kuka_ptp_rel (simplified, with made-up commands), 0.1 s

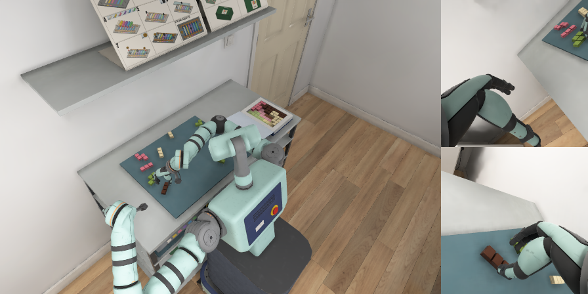R joints 109 22 -68 106 90 -100 104, 440 147 60, 0 0 -100, 83 56 0, 39, tips 13 13 105, 18 65 106, 3 65 105. L joints -28 84 89 128 138 -118 74, 338 420 196, 0 0 -100, -100 -10 0, 81, tips 13 10 103, 18 -89 104, 3 -90 105. Torso joints 134. Base. Camera -238 533 1134, 44 -51 -74, -73 -68 3

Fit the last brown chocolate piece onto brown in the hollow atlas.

R: PTP_REL {A1 -0.94, A2 -0.34, A3 -0.77, A4 0.27, A5 -1.45, A6 0.45, A7 0.31}
R: GRIP(32.5)
R: SET_thumb({thumb_x -0.5, thumb_y 2.4, thumb_z 0.0})
R: SET_index({index_x 0.0, index_y -2.9, index_z 0.0})
R: SET_middle({middle_x 0.0, middle_y -2.5, middle_z 0.0})
